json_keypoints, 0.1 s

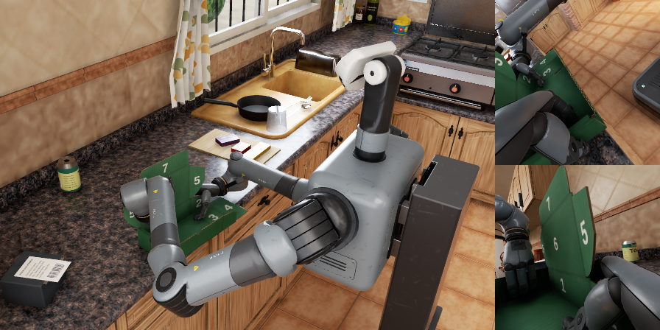R 611 -113 926, -12 84 -52, 81 38 44, 50, tips 18 17 120, 27 84 124, 6 83 125, -16 83 121. L 562 76 925, 3 23 -97, 12 97 23, 7, tips 18 -34 123, 24 -57 122, 6 -57 122, -14 -58 119. Base. Camera -201 928 1866, 43 -75 -50, -85 -52 4
{"right": {"points": [625.0, -213.9, 988.4, 582.7, -125.8, 910.5, 639.6, -99.2, 941.0], "thumb": [18.1, 17.2, 120.3], "index": [26.9, 83.9, 124.4], "middle": [5.6, 83.2, 124.6], "ring": [-15.8, 83.3, 120.8]}, "left": {"points": [557.7, 49.0, 1041.4, 563.5, 89.4, 927.8, 560.2, 63.6, 921.6], "thumb": [17.9, -33.7, 123.3], "index": [24.4, -56.7, 122.4], "middle": [5.6, -57.3, 121.8], "ring": [-13.6, -57.7, 119.1]}, "base": [0.0, 0.0, 0.000]}

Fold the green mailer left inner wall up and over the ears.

{"right": {"points": [622.4, -213.8, 974.1, 574.1, -128.9, 892.5, 642.7, -96.3, 929.8], "thumb": [5.1, 0.2, 119.3], "index": [25.9, 78.9, 124.4], "middle": [5.6, 83.0, 124.6], "ring": [-15.5, 83.5, 120.8]}, "left": {"points": [560.2, 48.8, 1038.1, 565.5, 91.4, 925.1, 562.1, 63.1, 918.1], "thumb": [17.9, -32.7, 122.3], "index": [24.4, -58.4, 122.4], "middle": [5.6, -60.3, 121.8], "ring": [-13.6, -60.7, 119.1]}}
